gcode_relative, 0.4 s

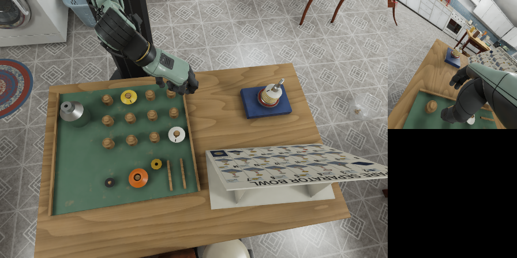R 447 203 109, 0 1 -100, 28 96 1, 67, tips 19 13 149, 31 99 150, 9 99 150, -13 48 79. Base. Camera 821 172 707, -34 11 -94, 15 99 6

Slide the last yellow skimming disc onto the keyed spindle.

G91 G1 X-12.6 Y-90.2 Z-26.3 A0.1 B0.2 C-0.9 S67.6
